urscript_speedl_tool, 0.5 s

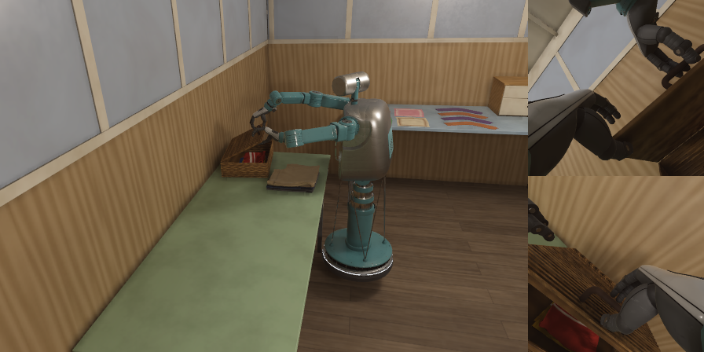R -61 783 2363, -6 100 0, -99 -6 13, 35, tips 15 22 124, 21 72 125, 4 72 125. L -68 795 2199, -86 50 11, 49 87 -6, 48, tips 15 -15 124, 21 -78 125, 4 -78 125. Base. Camera 1040, -1 43 90, 100 3 0

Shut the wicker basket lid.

speedl(in_tool([0.000, 0.000, 0.000, 0.00, 0.00, 0.00]), a=5) # right
rq_move(203) # right
set_thumb([0.000, 0.015, 0.000]) # right
set_index([0.000, -0.018, 0.001]) # right
set_middle([0.000, -0.017, 0.000]) # right
speedl(in_tool([0.000, 0.000, 0.000, 0.00, 0.00, 0.00]), a=5) # left
rq_move(133) # left
set_thumb([0.000, 0.000, 0.000]) # left
set_index([0.000, 0.000, 0.000]) # left
set_middle([0.000, 0.000, 0.000]) # left
set_base([0.000, 0.000, 0.000])
